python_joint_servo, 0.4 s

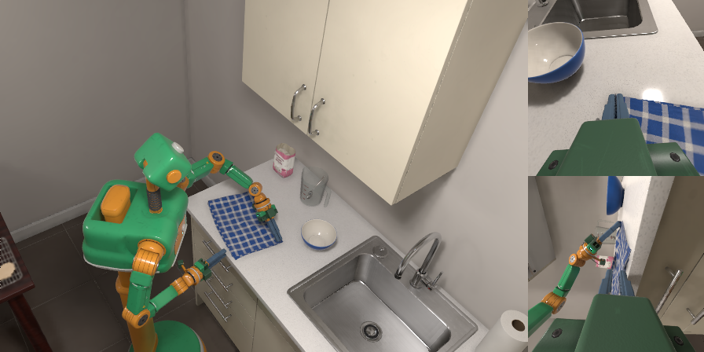R joints -12 24 -57 107 -147 -8 -121, 266 102 27, 56 83 -5, -2 -5 -100, 13. L joints 69 67 -93 84 119 -29 -49, 476 229 21, 54 -47 -70, -67 -75 -1, 2. Torso joints 852. Camera 493 -1044 1597, -6 72 -69, 99 14 7
right.servo_j([-0.213, 0.426, -0.994, 1.874, -2.561, -0.135, -2.111])
right.gripper.move(0.013)
left.servo_j([1.210, 1.166, -1.621, 1.466, 2.074, -0.500, -0.848])
left.gripper.move(0.002)
torso.move(0.852)

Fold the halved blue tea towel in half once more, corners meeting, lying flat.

right.servo_j([-0.173, 0.421, -1.005, 1.942, -2.552, 0.021, -2.107])
left.servo_j([1.209, 1.164, -1.620, 1.463, 2.076, -0.501, -0.851])
left.gripper.move(0.000)
